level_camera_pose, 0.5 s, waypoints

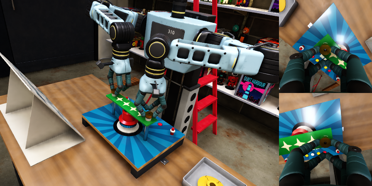R -44 368 671, 0 100 1, -53 -1 85, 20, tips 18 -18 130, 19 18 131, -19 5 126, -19 -6 127. L 69 370 541, 0 100 0, -100 0 -2, 19, tips 18 17 131, 19 -18 131, -19 -6 127, -19 5 127. Base. Camera 534, 5 49 87, 99 -10 0
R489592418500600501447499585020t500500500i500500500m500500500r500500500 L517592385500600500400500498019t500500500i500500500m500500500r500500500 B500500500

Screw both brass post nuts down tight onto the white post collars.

R488592412500600500567500574005t500517492i500473487m500486493r500513492 L522592382500600500471500596005t500480491i500527487m500514492r500486492
